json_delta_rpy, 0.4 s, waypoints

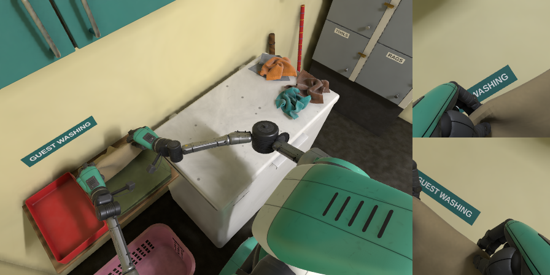R 733 28 1021, 63 15 -76, 76 7 64, 0, tips 18 48 121, 22 65 127, 3 62 125, -13 54 122, -28 55 109. L 765 202 1017, 70 -22 -68, -68 8 -73, 2, tips 16 -40 123, 21 -59 127, 4 -56 126, -13 -52 123, -27 -51 110. Base. Camera 105 254 1906, 39 -41 -83, -76 -65 -4

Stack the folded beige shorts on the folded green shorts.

{"right": {"position": {"x": -86.3, "y": 3.9, "z": -74.8}, "rotation": {"roll": -2.2, "pitch": 17.7, "yaw": -1.7}, "thumb": {"thumb_x": 3.2, "thumb_y": 30.1, "thumb_z": -19.8}, "index": {"index_x": -2.8, "index_y": -31.3, "index_z": -13.6}, "middle": {"middle_x": 1.4, "middle_y": -12.3, "middle_z": -5.7}, "ring": {"ring_x": 0.0, "ring_y": -0.1, "ring_z": 0.0}}, "left": {"position": {"x": -83.5, "y": 3.6, "z": -73.4}, "rotation": {"roll": 2.5, "pitch": 12.2, "yaw": -2.5}, "grip": 0.00, "thumb": {"thumb_x": 4.9, "thumb_y": -39.2, "thumb_z": -23.6}, "index": {"index_x": -1.3, "index_y": 28.3, "index_z": -13.3}, "middle": {"middle_x": 0.5, "middle_y": 12.7, "middle_z": -6.3}, "ring": {"ring_x": 0.7, "ring_y": 2.4, "ring_z": -1.3}}}
